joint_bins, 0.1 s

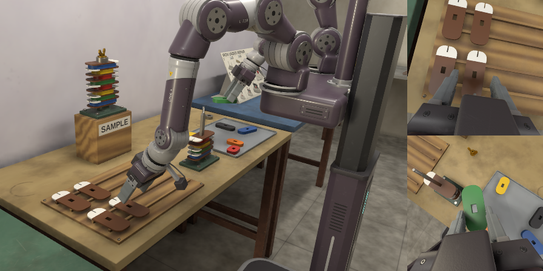R joints -19 15 32 133 -23 -30 -1, 343 -43 1001, 36 33 -87, 68 -73 0, 41. L joints 69 54 31 87 -81 -30 14, 311 526 852, 53 0 -85, 0 -100 0, 65. Torso joints 808. Base. Camera -276 1169 1347, 48 -80 -35, -84 -53 7

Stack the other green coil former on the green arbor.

125 129 118 129 107 134 140 84 128 128 128 128 128 128 128 176 128 128 128 128
